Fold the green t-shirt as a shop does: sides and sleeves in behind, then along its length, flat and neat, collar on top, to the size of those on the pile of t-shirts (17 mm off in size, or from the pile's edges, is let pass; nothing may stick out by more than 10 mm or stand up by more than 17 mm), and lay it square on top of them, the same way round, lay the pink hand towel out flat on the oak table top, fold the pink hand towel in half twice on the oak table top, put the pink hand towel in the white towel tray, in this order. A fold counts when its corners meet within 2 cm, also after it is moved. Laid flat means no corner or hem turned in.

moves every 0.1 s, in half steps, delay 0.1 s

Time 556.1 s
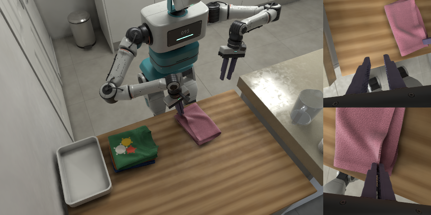C551 R519781464519598506418520446004e431727454 L576743491488594469407478470031e640690562

R500504500498500504500
R497508501497500505500
R500506500
R500504500499500502510
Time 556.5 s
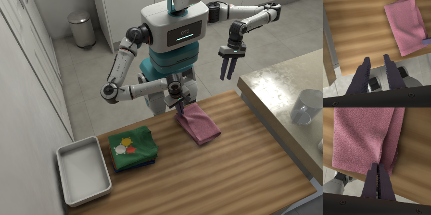C551 R518782464517598505417517446004e433727453 L576743491488594469407478470031e640690562

R495504497
R491504495500500500515
R491502495
R495502497
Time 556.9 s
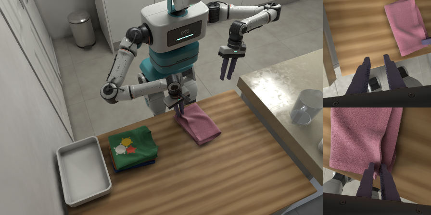C551 R517783463516599505417516446019e432727453 L576743491488594469407478470031e640690562

hold
hold
hold
R500496500497500510500
R500494500493500517496
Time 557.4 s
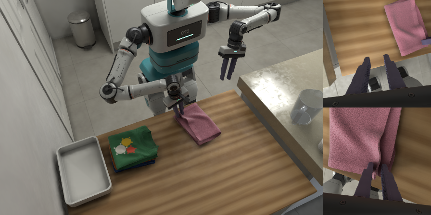C551 R517783463517598505417517446019e431727454 L576743491488594469407478470031e640690562

R502496501
R502498501498500504492
R504500502
R505500503500500500491
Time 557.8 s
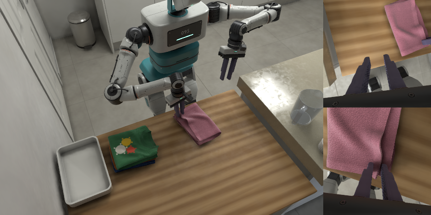C551 R517782463509600502416509446018e437727452 L576743491488594469407478470031e640690562

R504500502
R504500502500500500495
hold
R502500501
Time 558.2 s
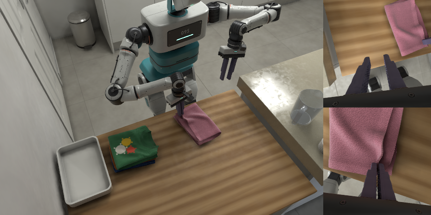C551 R518782464509600502416508446004e439727451 L576743491488594469407478470031e640690562

R501500503
hold
hold
R500500500
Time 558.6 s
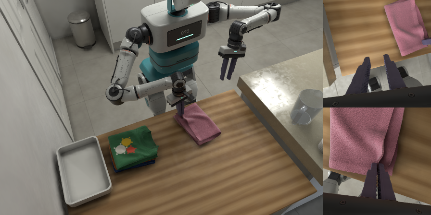C551 R518782464509600502416508446004e439727451 L576743491488594469407478470031e640690562

hold
R500504500
R502510501502500496500
R502512501
R500510500501500498510
R496508498500500500509
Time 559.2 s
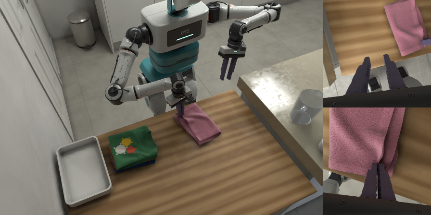C551 R518784464510599502417510446004e438728452 L576743491488594469407478470031e640690562

R493506496500500500515
R491506495
R491506495500500500521
R493502496
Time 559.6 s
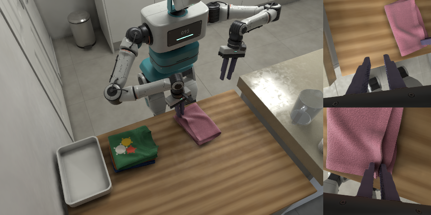C551 R517784463511599502417510446014e436728452 L576743491488594469407478470031e640690562

R493500496500500500505
R493502496
hold
R498502499
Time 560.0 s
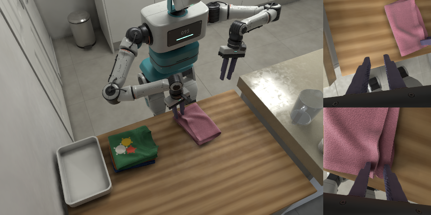C551 R516785462511599502417510446030e434727453 L576743491488594469407478470031e640690562

R498500499499500502500
R498498499496500511500
R500496500493500521500
R500496500490500522500e562490482
